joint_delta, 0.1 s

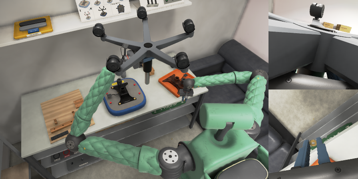R joints 88 59 -103 123 -100 78 -91, 626 -259 938, 0 0 -100, 41 91 1, 16. L joints 81 55 -32 120 143 -45 -19, 530 147 1636, -4 -100 7, -100 4 0, 49. Torso joints 731. Base. Camera -201 529 2251, 63 -24 -74, -38 -92 -3

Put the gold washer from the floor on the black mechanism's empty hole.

R499499500498500500499498 L504498498495499497502490 T501 B510505504
